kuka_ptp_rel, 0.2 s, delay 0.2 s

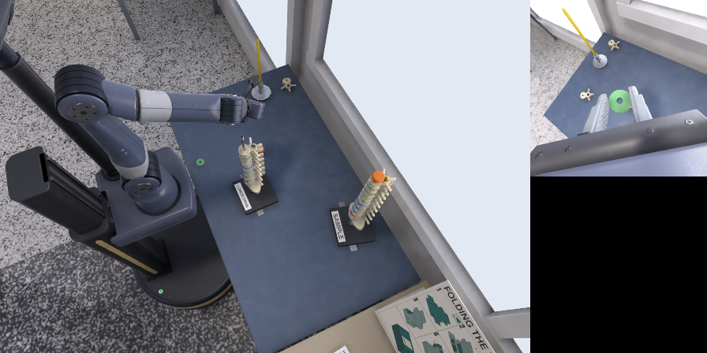R joints 7 6 109 46 48 -81, 460 68 377, 46 48 -75, 73 -69 0, 33. Torso joints 535. Base. Camera 253 -581 1287, 14 40 -91, 92 -39 -3

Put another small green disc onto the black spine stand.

PTP_REL {A1 7.88, A2 -3.37, A3 -1.79, A4 -1.17, A5 8.93, A6 -2.23}
GRIP(0.3)
